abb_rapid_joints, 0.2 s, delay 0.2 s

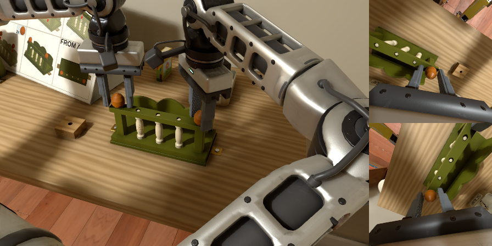R joints 111 31 -91 91 -71 99 -82, 449 -120 109, 0 0 -100, 59 81 0, 37. L joints 111 22 -88 94 -70 98 -82, 415 51 108, 0 0 -100, -43 90 0, 37. Torso joints 234. Base. Camera 24 -313 471, 68 37 -63, 49 -87 2
T_ROB_R: MoveAbsJ [111.2,31.3,-90.9,91.4,-71.5,99.4,-82.4], vmax, fine, tool0;
T_ROB_R: g_MoveTo 37.0;
T_ROB_L: MoveAbsJ [110.9,22.4,-88.3,93.8,-70.1,98.2,-81.6], vmax, fine, tool0;
T_ROB_L: g_MoveTo 36.5;
Set_torso [233.9];
Set_base [0.0,0.0,0.0];

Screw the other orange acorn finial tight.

T_ROB_R: MoveAbsJ [108.4,31.5,-87.3,91.4,-73.6,101.6,-125.2], vmax, fine, tool0;
T_ROB_R: g_MoveTo 0.0;
T_ROB_L: MoveAbsJ [114.7,22.3,-93.5,93.7,-66.8,94.6,-27.3], vmax, fine, tool0;
Set_torso [235.7];
